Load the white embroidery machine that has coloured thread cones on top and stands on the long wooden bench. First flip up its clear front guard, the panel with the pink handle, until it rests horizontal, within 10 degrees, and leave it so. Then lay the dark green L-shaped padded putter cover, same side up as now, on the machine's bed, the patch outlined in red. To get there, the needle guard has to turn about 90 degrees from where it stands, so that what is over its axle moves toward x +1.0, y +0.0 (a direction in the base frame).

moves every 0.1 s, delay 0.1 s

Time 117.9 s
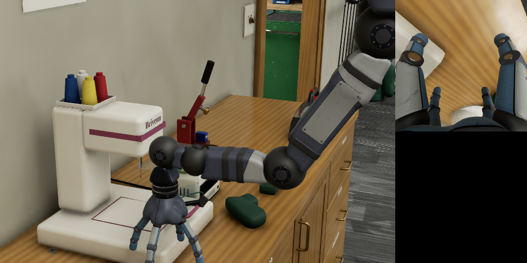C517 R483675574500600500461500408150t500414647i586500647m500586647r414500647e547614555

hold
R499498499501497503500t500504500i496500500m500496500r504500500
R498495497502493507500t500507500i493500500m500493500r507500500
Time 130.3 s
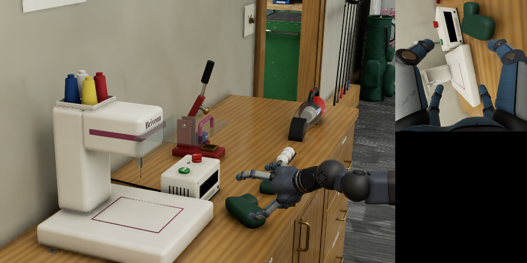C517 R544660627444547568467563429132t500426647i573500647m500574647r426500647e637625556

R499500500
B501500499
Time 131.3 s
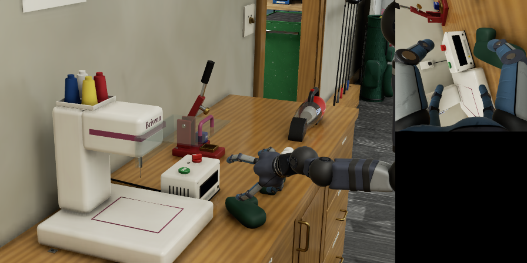C517 R539659658456547577455563436132t500426647i573500647m500574647r426500647e620625571

hold
hold
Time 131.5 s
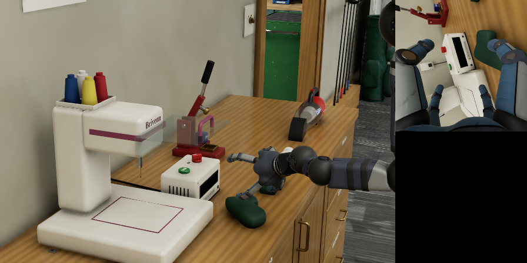C517 R540660658456547577455563436132t500426647i573500647m500574647r426500647e619625572

hold
hold
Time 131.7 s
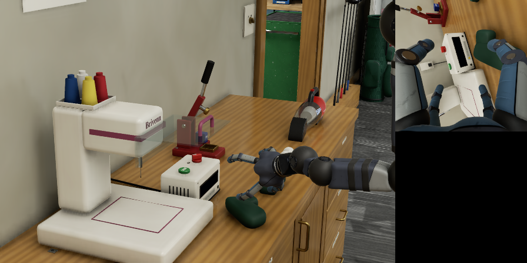C517 R540660657456547577455563436132t500426647i573500647m500574647r426500647e619625571

R498510504
R497519508500499500500
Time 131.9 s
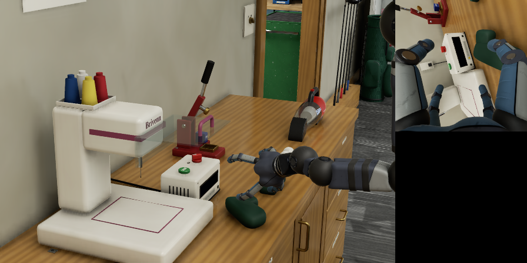C517 R540660657456547577455563436132t500426647i573500647m500574647r426500647e619625571

R497524510500498500500
R497525510
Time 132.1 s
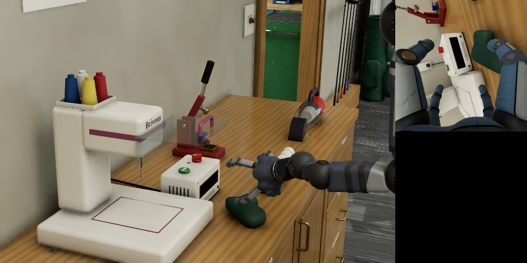C517 R539666660455547576456563436132t500426647i573500647m500574647r426500647e617625572

R496523508
R496521507
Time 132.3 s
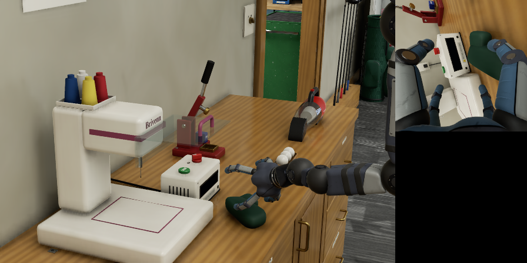C517 R538671662455546576456563436132t500426647i573500647m500574647r426500647e615626573

R497520506
R497519505
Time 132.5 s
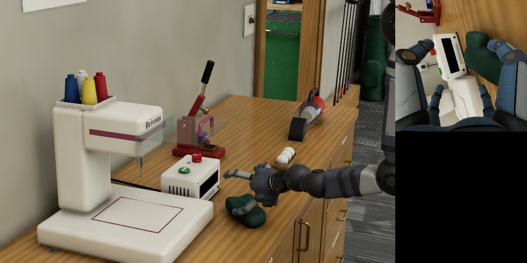C517 R537676663455546576456563436132t500426647i573500647m500574647r426500647e612626574

R497517504
R498514504
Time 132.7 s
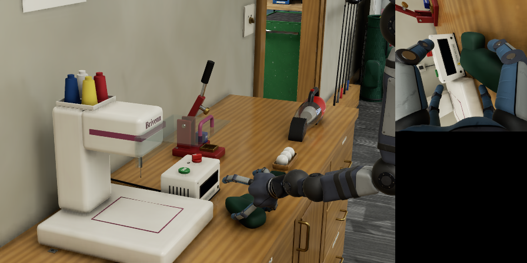C517 R536680664455546576456563436132t500426647i573500647m500574647r426500647e610626576

R499508503
R500503501
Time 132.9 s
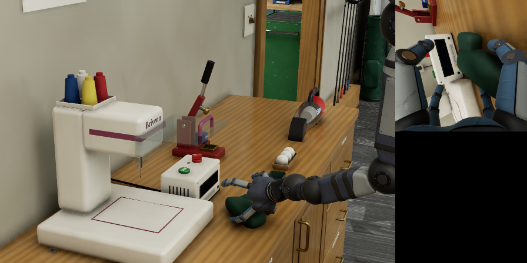C517 R536682665455546576456563436132t500426647i573500647m500574647r426500647e609626576

hold
hold
Ri484500502m500483502
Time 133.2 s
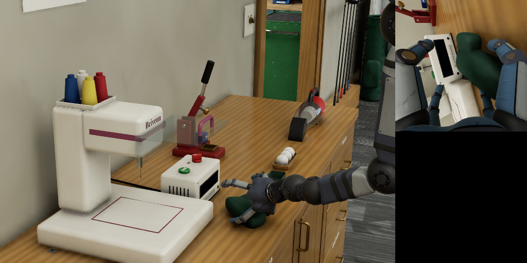C517 R536682665455547576456563436132t500426647i573500647m500574647r426500647e609626577

Ri481500502m500481502
Ri486500503m500487503
